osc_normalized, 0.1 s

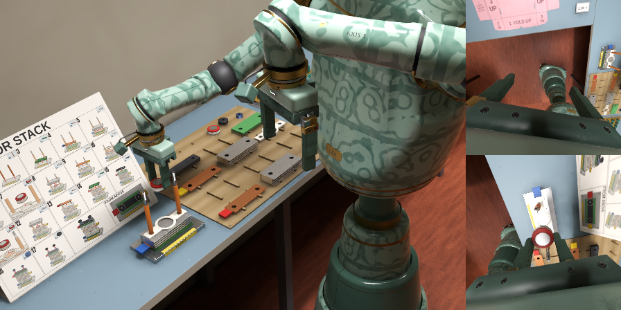R 499 -259 186, -1 0 -100, 34 -94 0, 40. L 428 255 526, 0 0 -100, 0 -100 0, 110. Base. Camera 880 987 1068, -36 -76 -54, -88 47 -8

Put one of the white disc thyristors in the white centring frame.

[0.001, 0.005, -0.120, 0.000, 0.000, 0.000, 0.45, 0.000, 0.000, 0.000, 0.000, 0.000, 0.000, -1.00, 0.000, 0.000, 0.000]
